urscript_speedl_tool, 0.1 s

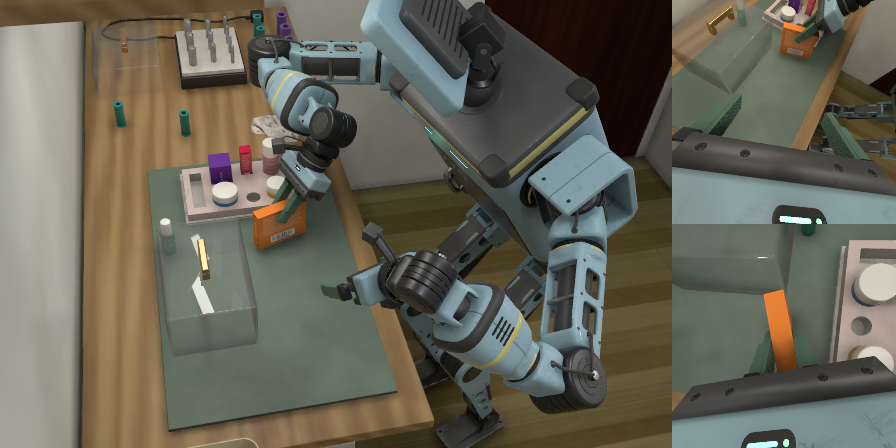R -67 1066 1127, -49 82 -30, -52 0 85, 24. L 79 949 856, -41 66 63, 84 2 54, 110. Base. Camera 1155, 3 70 72, 100 -4 0

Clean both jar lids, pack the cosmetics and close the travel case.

speedl(in_tool([0.124, 0.020, -0.160, 0.06, -0.02, -0.07]), a=5) # right
rq_move(204) # right
speedl(in_tool([0.000, 0.000, 0.000, 0.00, 0.00, 0.00]), a=5) # left
rq_move(0) # left
set_base([0.000, 0.000, 0.00])
